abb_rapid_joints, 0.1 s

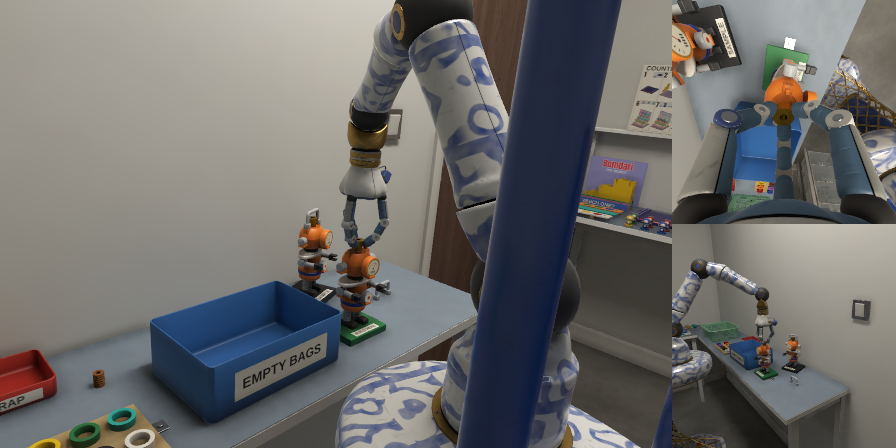R joints -16 27 -31 98 15 60 160, 520 -62 1002, 0 0 -100, -100 1 0, 19, tips 0 -18 147, 15 9 146, -15 8 147. Torso joints 538. Base. Camera -282 422 1305, 85 -45 -28, -46 -89 6
MoveAbsJ [-15.7,26.6,-30.7,97.6,15.4,60.0,160.5], vmax, fine, tool0;
g_MoveTo 18.6;
Set_thumb [0.0,-17.7,147.3];
Set_index [14.8,9.4,146.2];
Set_middle [-14.5,8.4,146.5];
Set_torso [538.1];
Set_base [0.0,0.0,0.0];

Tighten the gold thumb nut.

MoveAbsJ [-15.8,26.6,-30.8,97.5,15.3,60.0,160.8], vmax, fine, tool0;
g_MoveTo 3.6;
Set_thumb [0.0,-4.4,141.1];
Set_index [1.7,-0.8,138.2];
Set_middle [-2.6,-3.1,138.7];
Set_base [-0.1,0.0,0.0];
